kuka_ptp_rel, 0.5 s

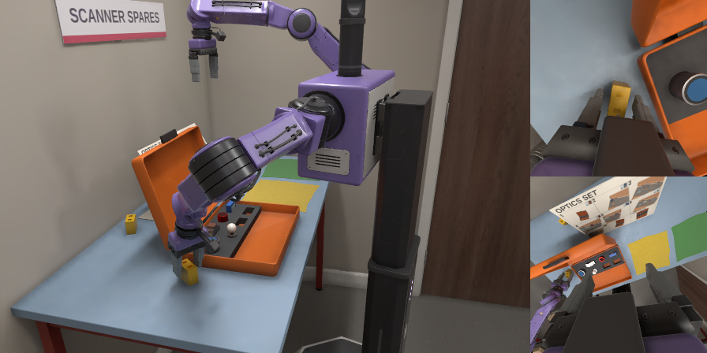R joints 141 -8 21 48 31 -115 59, 582 -83 1295, 0 0 -100, 0 -100 0, 94. L joints 103 88 39 124 -106 -54 40, 374 346 846, 22 -9 -97, -36 -93 0, 54. Torso joints 832. Base. Camera -248 1038 1453, 44 -82 -36, -88 -47 -2

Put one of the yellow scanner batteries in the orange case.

R: PTP_REL {A1 -0.10, A2 -0.04, A3 0.00, A4 -0.15, A5 0.04, A6 -0.09, A7 0.05}
L: PTP_REL {A1 0.02, A2 -0.15, A3 -0.04, A4 -0.13, A5 0.17, A6 0.07, A7 -0.06}
L: GRIP(39.8)
